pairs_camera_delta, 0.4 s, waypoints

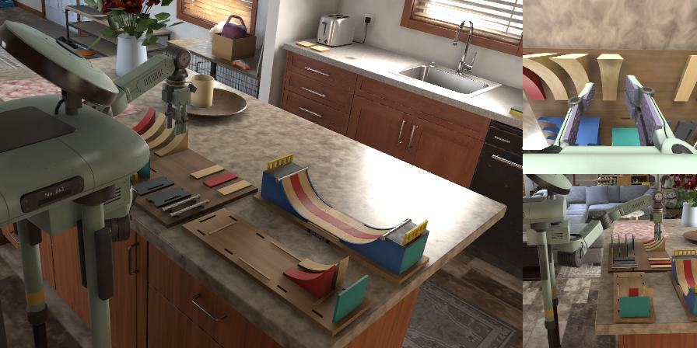R -300 -165 1840, -10 88 46, 72 39 -58, 50. Base. Camera 837, 10 -88 -46

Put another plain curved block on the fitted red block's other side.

position x=-7 y=+57 z=+29 rotation rx=+0.0 ry=+0.1 rz=+0.0 | base forward=+0 left=+0 turn_left=+0.0
